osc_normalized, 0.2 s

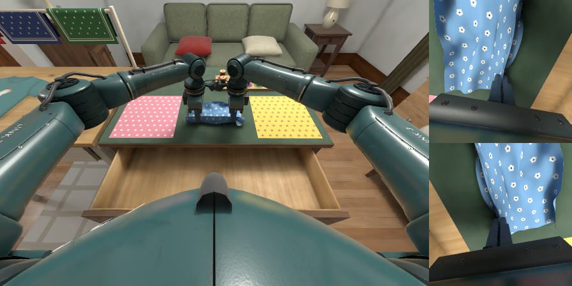R 569 -76 807, 0 0 -100, 100 -2 0, 2. L 568 65 807, -1 0 -100, -100 1 1, 2. Base. Head 0 52. Camera 104 0 1239, 62 0 -79, 0 -100 0

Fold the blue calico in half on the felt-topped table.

[0.000, 0.000, 0.000, 0.000, 0.000, 0.000, 0.69, 0.000, 0.000, 0.000, 0.000, 0.000, 0.000, 0.65, 0.000, 0.000, 0.000, 0.000, 0.000]
